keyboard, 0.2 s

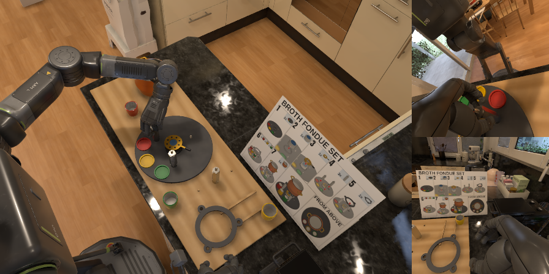R 32 844 173, -7 85 53, 99 0 14, 35, tips 15 21 124, 24 71 125, 6 72 125, -10 40 66, -22 39 60. L -184 974 664, 0 100 0, 48 0 88, 28, tips 24 -25 124, 23 -71 126, 4 -66 125, -10 -42 57, -22 -41 52. Base. Camera 1074, 0 84 54, 100 0 0

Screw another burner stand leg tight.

R> d1 x1 L> d1 z8 thumb -4 0 0 index 0 0 -1 middle 1 -1 -1 ring 0 2 1 little 0 0 2
